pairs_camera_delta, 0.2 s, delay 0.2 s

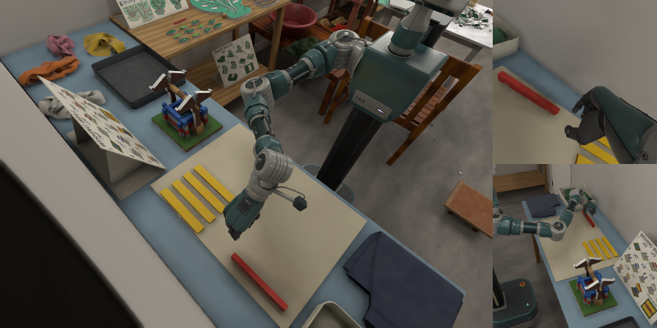R -9 184 711, -6 56 82, -68 58 -44, 17, tips 15 25 125, 15 69 125, 6 43 74, -10 40 66, -22 40 59. Base. Camera 835, 6 -57 -82

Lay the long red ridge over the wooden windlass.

position x=+41 y=+114 z=-7 rotation rx=-1.0 ry=+0.1 rz=-0.3 grip=+1 thumb thumb_x=+0 thumb_y=+0 thumb_z=+0 index index_x=+1 index_y=-1 index_z=+0 middle middle_x=+0 middle_y=+0 middle_z=+0 little little_x=+0 little_y=+0 little_z=-1 | base forward=+0 left=+0 turn_left=+0.0
